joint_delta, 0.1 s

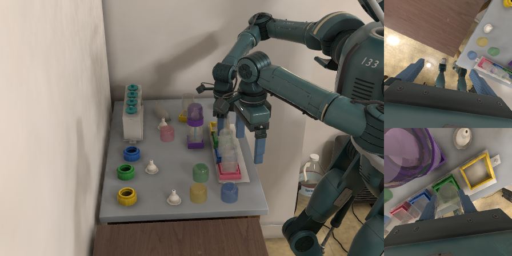R joints 73 68 -91 114 -102 78 -102, 392 -307 68, 0 0 -100, -51 -86 0, 50. L joints 103 34 -87 90 -79 100 -122, 486 144 291, 0 0 -100, 0 -100 0, 110. Torso joints 408. Base. Camera 910 1116 962, -24 -83 -51, -96 28 0

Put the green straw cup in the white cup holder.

R488497495494489486500490 L500499500498500500499500 B500500500
